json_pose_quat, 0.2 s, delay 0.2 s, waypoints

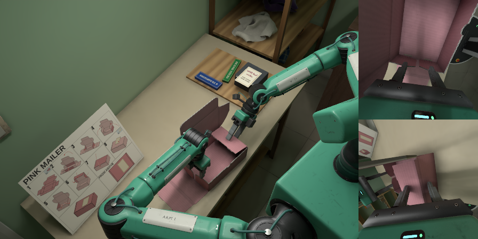R 488 -101 84, -2 67 -74, -2 -74 -67, 50. L 479 117 82, 1 1 -100, -100 -9 -1, 59. Base. Camera 0 525 1253, 49 -36 -80, -65 -75 -6
{"right": {"position": [0.488, -0.101, 0.084], "rotation": [0.359, -0.933, 0.006, 0.012], "gripper": 0.050}, "left": {"position": [0.479, 0.117, 0.082], "rotation": [0.007, -0.737, 0.676, 0.001], "gripper": 0.059}, "base": [0.000, 0.000, 0.000]}

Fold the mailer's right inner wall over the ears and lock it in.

{"right": {"position": [0.486, -0.085, 0.080], "rotation": [0.274, -0.962, -0.014, 0.004], "gripper": 0.048}, "left": {"position": [0.479, 0.119, 0.071], "rotation": [-0.003, -0.740, 0.672, 0.001], "gripper": 0.060}, "base": [0.000, 0.000, -0.001]}
